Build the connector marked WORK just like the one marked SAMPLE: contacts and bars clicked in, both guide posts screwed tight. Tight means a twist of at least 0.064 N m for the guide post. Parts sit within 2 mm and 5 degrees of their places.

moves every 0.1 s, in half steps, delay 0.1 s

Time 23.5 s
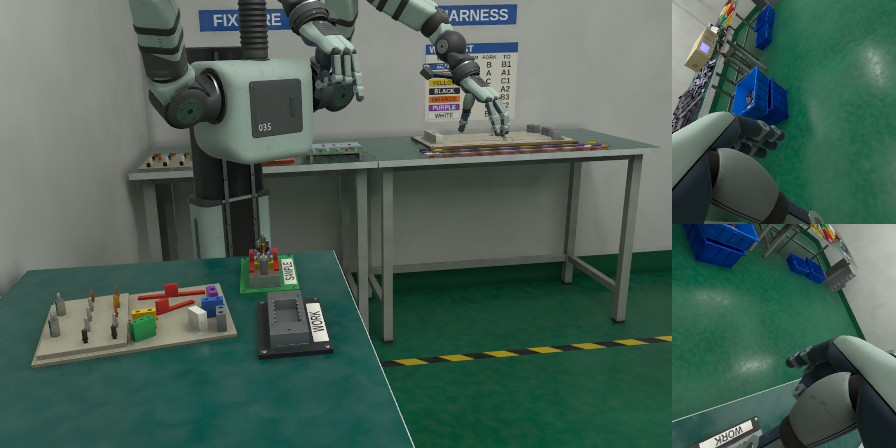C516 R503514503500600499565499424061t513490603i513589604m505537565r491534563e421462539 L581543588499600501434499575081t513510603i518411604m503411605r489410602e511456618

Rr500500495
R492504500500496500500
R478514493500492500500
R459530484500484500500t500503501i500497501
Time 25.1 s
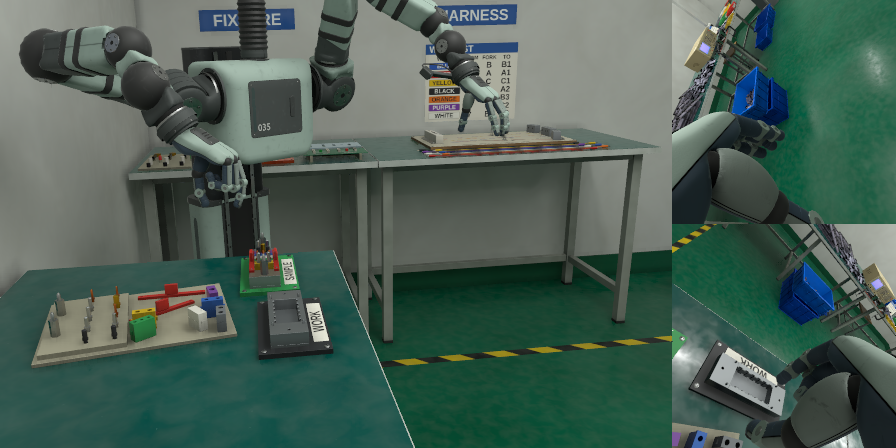C516 R452556479501600500599499488021t513516604i513561605m505537562r492533555e378499526 L581542588499600501434499575081t513510603i518411604m503411605r489410602e511456618

R418564464498466500500m500500501
R420562464498466502500
R424562466500468502500r500500501
R433556470500470500500
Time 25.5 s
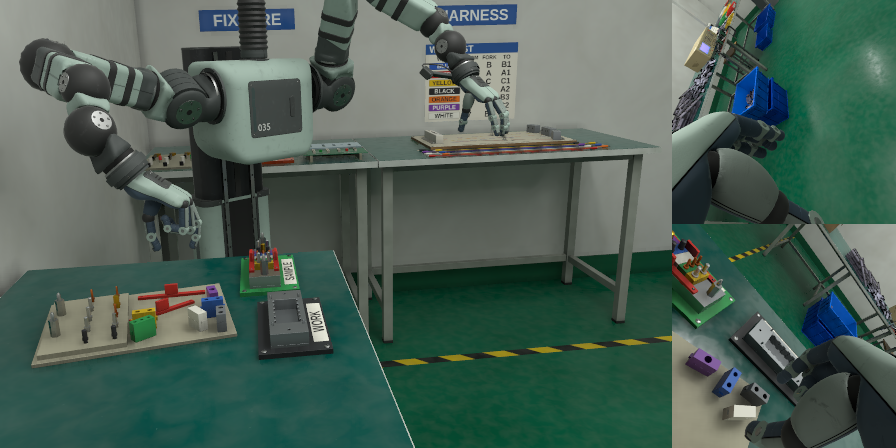C516 R437568472500600500599500510027t513512604i513566605m505537563r492533555e379501524 L581542588499600501434499575081t513510603i518411604m503411605r489410602e511456618

R447550477498474500500
R465540486498482500500
R478532495500490502500
R490520499
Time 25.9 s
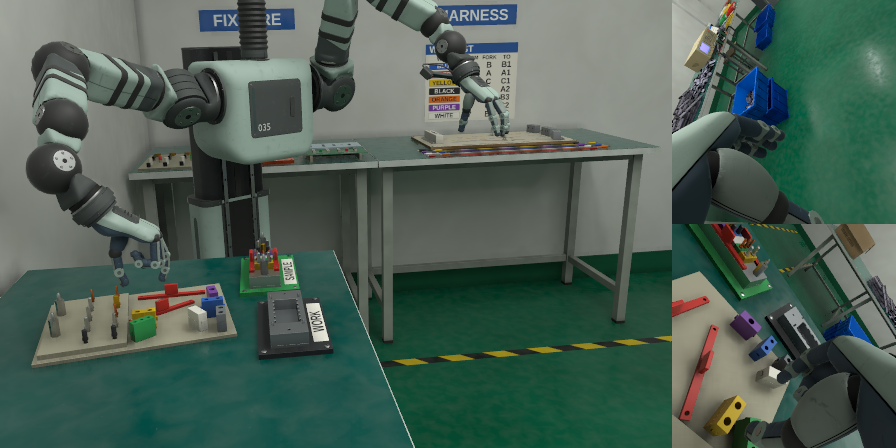C516 R427579467501600500597499526027t513512604i513566605m505537563r492533556e386502520 L581543588499600501434499575081t513510603i518411604m503411605r489410602e511456618

hold
hold
hold
R500498504
R500498504
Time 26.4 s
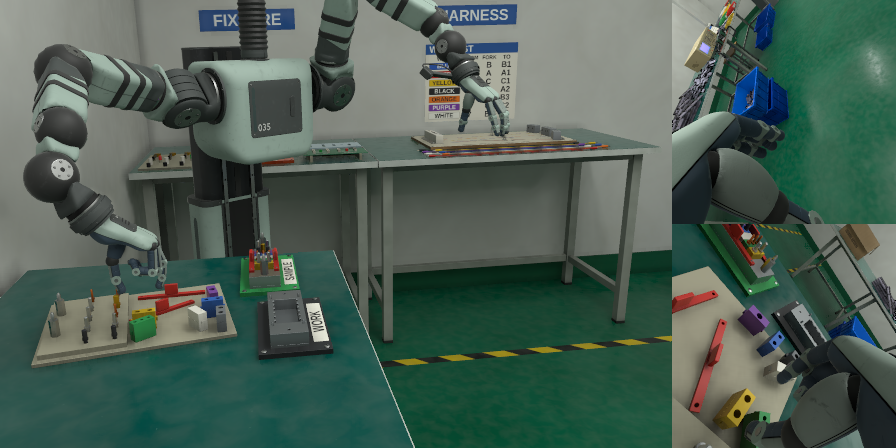C516 R426581467500600500596500527027t513512604i513566605m505537563r492533556e388504519 L581542588499600501434499575081t513510603i518411604m503411605r489410602e511456618

R500496506
hold
hold
hold
R502512504
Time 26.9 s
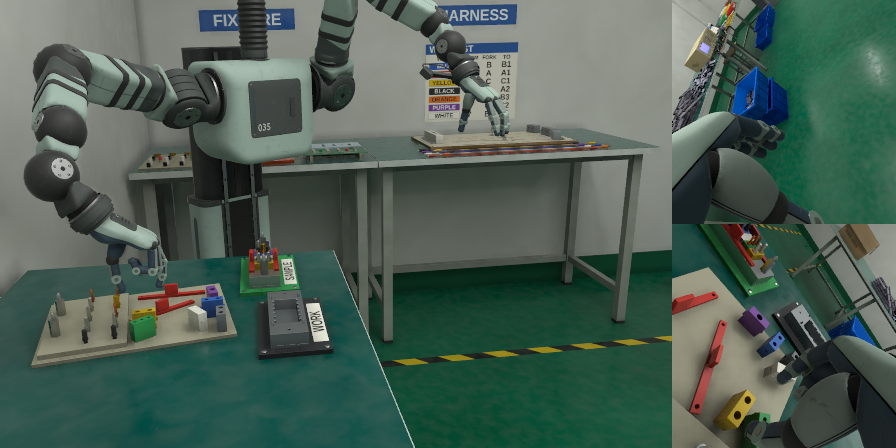C516 R426581467500600500596500527027t513512604i513566605m505537563r492533556e387503519 L581542588499600501434499575081t513510603i518411604m503411605r489410602e511456618

R502526506
R500538506
R500542506498502500500
R500536506
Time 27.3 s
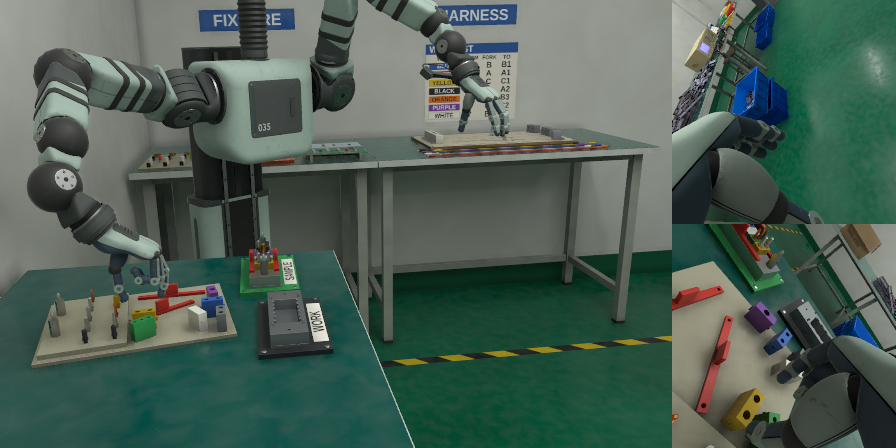C516 R427586467500600500596500527027t513512604i513566605m505537563r492533556e387506518 L581543588499600501434499575081t513510603i518411604m503411605r489410602e511456618

R500522506
R500510504
hold
hold
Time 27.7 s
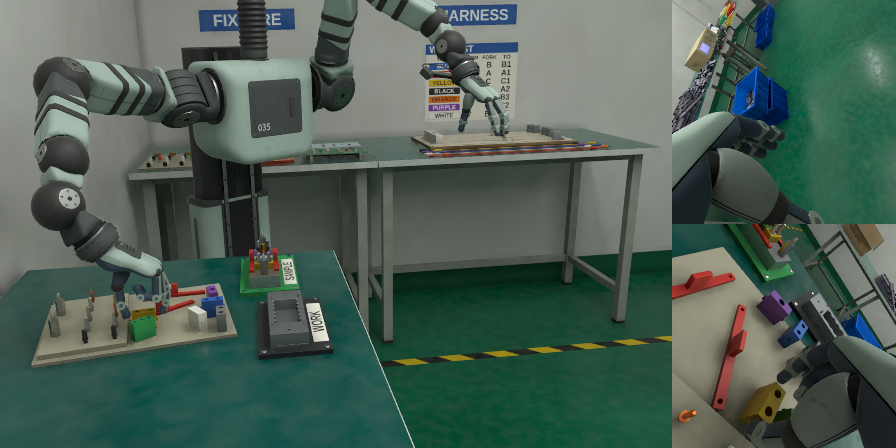C516 R426592468500600500597500526027t513512604i513566605m505537563r492533556e387509518 L581542588500600501434499575081t513510603i518411604m503411605r489410602e511456618

Rt500502500i500499500
Rt500505500i500495500
Rt500505500
Rt500505500
Rt500504500i500496500
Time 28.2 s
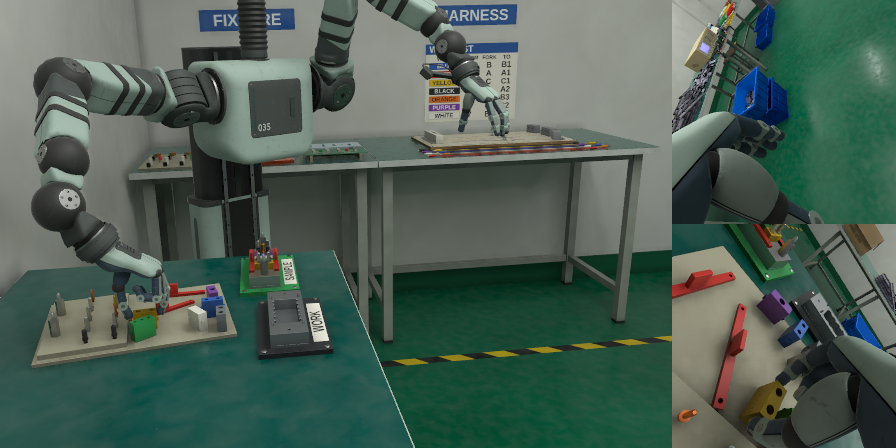C516 R426592468500600499597500526021t513516604i513562605m505537563r492533556e387509518 L581542588499600501434499575081t513510603i518411604m503411605r489410602e511456618

Rt500504500i500496500
Rt500501500i500498500m500500499r500500499
Rt500506499i500495499m500500497r500500498
Rr500500497
Rt500507499i500493499m500500497
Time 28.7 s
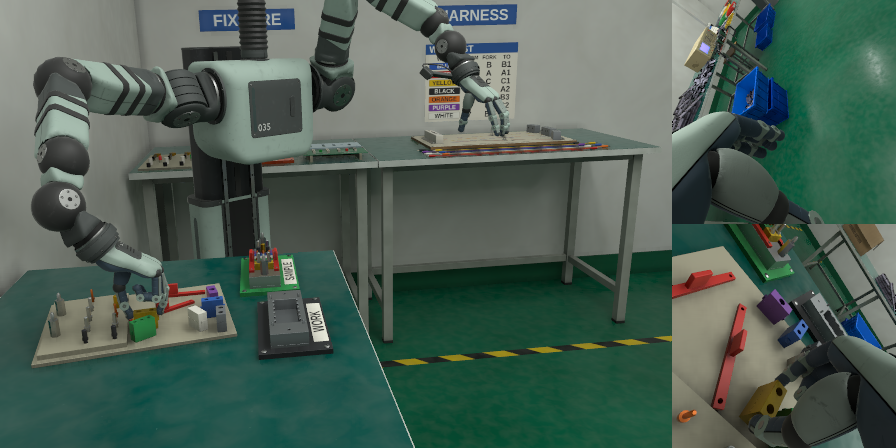C516 R426592468500600500597500526019t513518605i513561605m505537561r492533555e387509518 L581543588499600501434499575081t513510603i518411604m503411605r489410602e511456618

Rm500500497r500500498
Rr500500498
Rm500500497r500500498
R500494502
R502482502m500500498r500501498
R506464502
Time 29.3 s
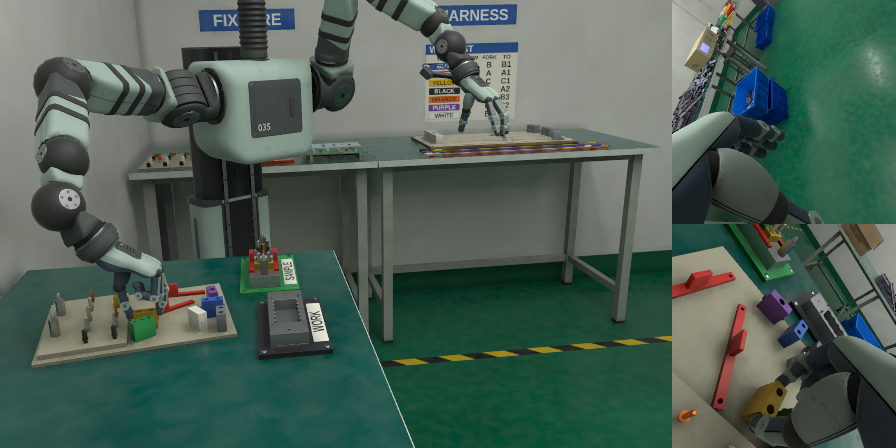C516 R426591468500600500597500526018t513518605i512560605m505537556r492533551e387509518 L581543588499600501434499575081t513510603i518411604m503411605r489410602e511456618

R524446499500502500500
R546438494500504500500
R575452492500504502500
R593474489500506502500
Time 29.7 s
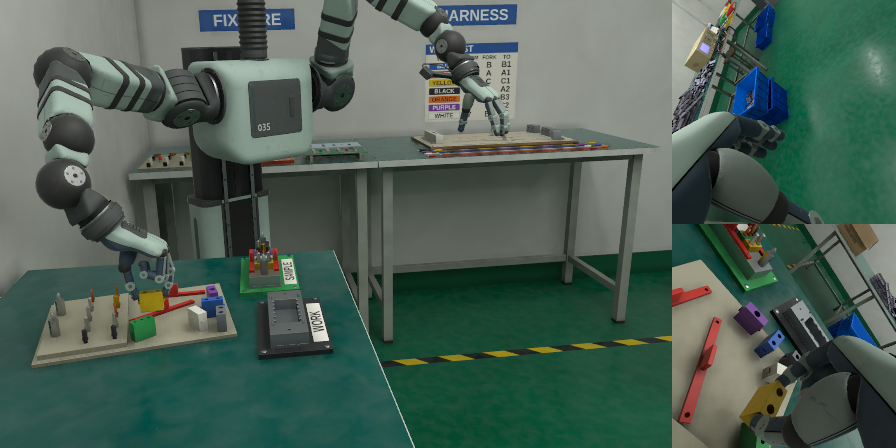C516 R433580466500600499597500524018t513518605i512560605m505537556r492534550e390503518 L581542588500600501434499575081t513510603i518411604m503411605r489410602e511456618

R603490487500508500500
R605494486500508498500
R603496487500508498500
R601496487500508500500
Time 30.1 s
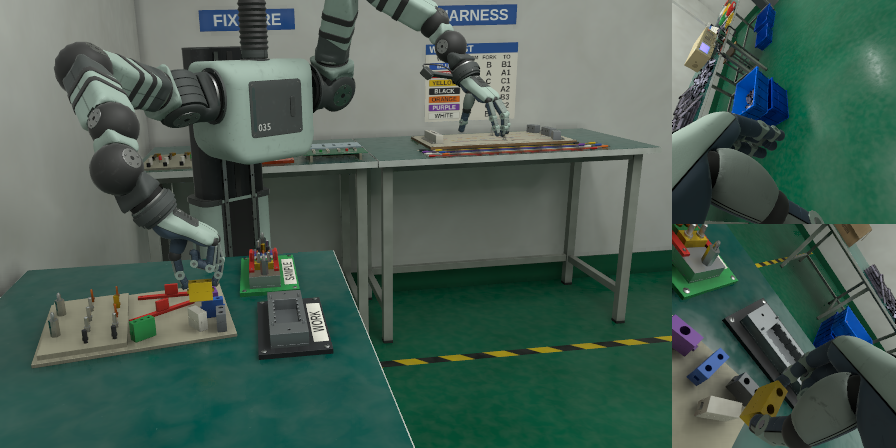C516 R452578463499600500598501520018t513518605i512560605m505537556r492534550e399503514 L581543588499600501434499575081t513510603i518411604m503411605r489410602e511456618

R597496489498506500500
R591498489498506500500
R577502490498506500500
R558508493500506500500
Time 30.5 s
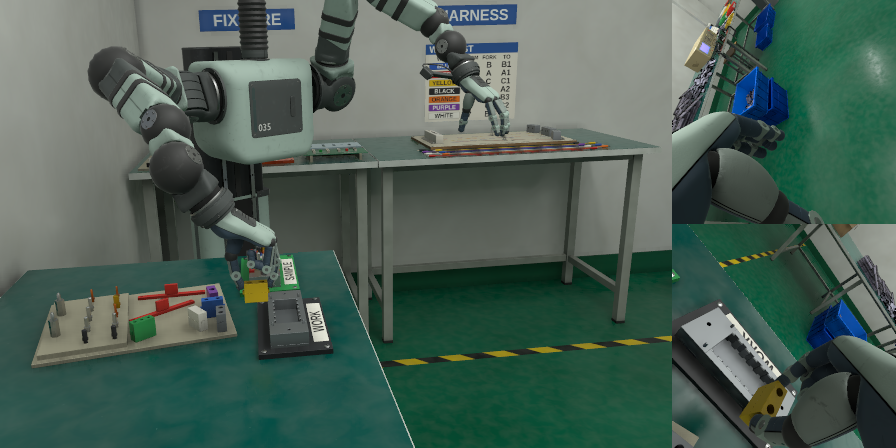C516 R473578460499600500599501515018t513518605i512560605m505537556r492534550e414505511 L581543588499600501434499575081t513510603i518411604m503411605r489410602e511456618

R538512498
R520514501
hold
R502500502498500498500
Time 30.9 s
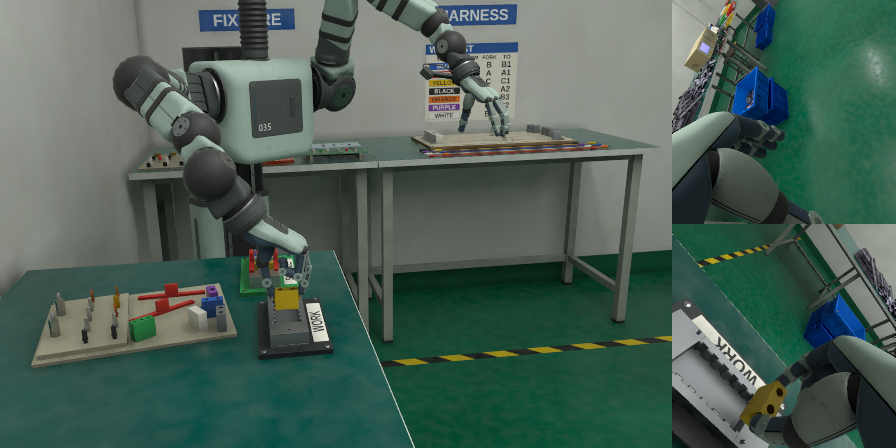C516 R482581459499600500599501512018t513518605i512560605m505537556r492534550e422509511 L581543588499600501434499575081t513510603i518411604m503411605r489410602e511456618

hold
hold
hold
R498500502502498498500
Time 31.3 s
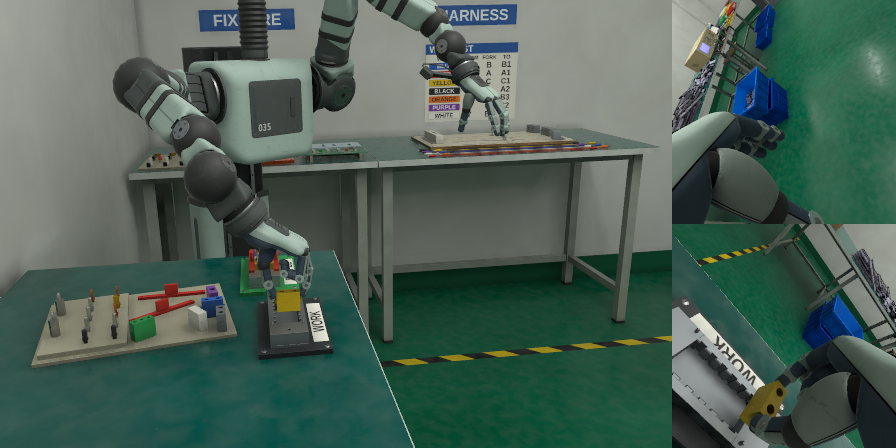C516 R482581458500600499599500512018t513518605i512560605m505537555r492534550e422509511 L581542588499600501434499575081t513510603i518411604m503411605r489410602e511456618

R496504500
R496506500
R498506502
R500508504
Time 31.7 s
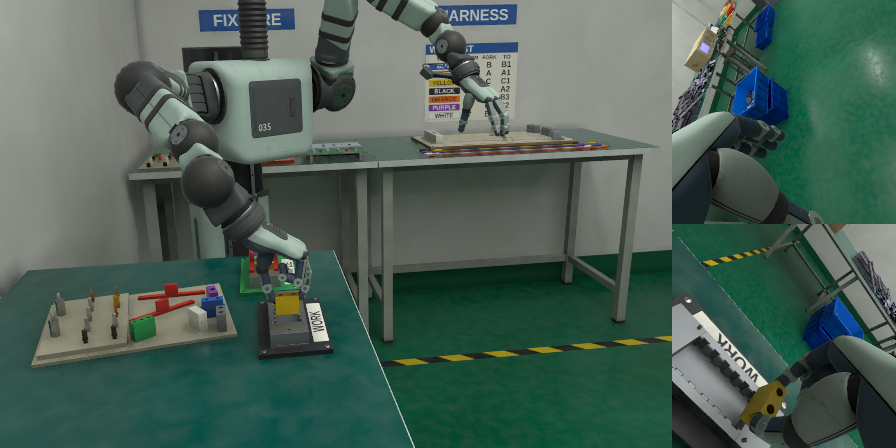C516 R482583458501600501599499513018t513518605i512560605m505537555r492534550e423511510 L581543588499600501434499575081t513510603i518411604m503411605r489410602e511456618

R500510504
R500510504t499507499i501493499r500501499
R500508502
R500508502
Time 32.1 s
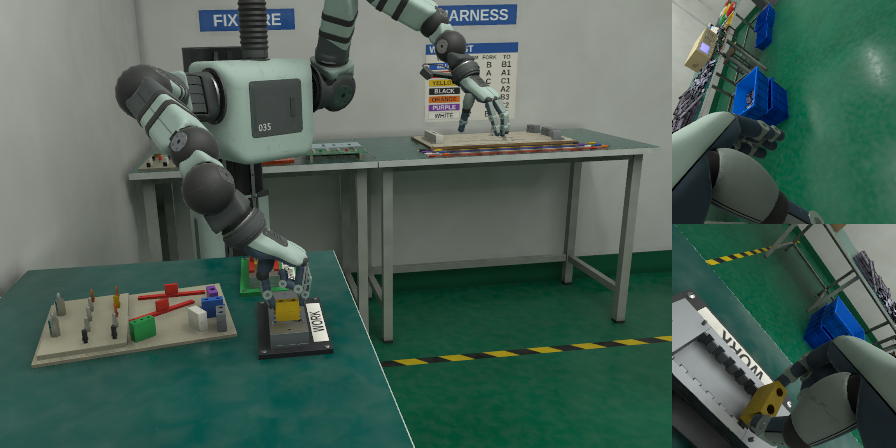C516 R482585458501600501599499513018t512518605i512560605m505537555r492535549e423512510 L581543588499600501434499575081t513510603i518411604m503411605r489410602e511456618

R500510504
R500512504
R500498502
hold
